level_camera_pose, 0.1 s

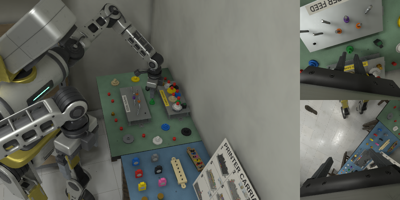R -152 692 470, 0 100 0, 47 0 88, 110. L 66 1063 1119, 0 100 0, 27 0 96, 24. Base. Camera 1129, 3 70 71, 100 -5 0
R462673367500600500547500588110 L517766530500600500527500596024 B500500500

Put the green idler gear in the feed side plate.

L516769530500600500527500596024
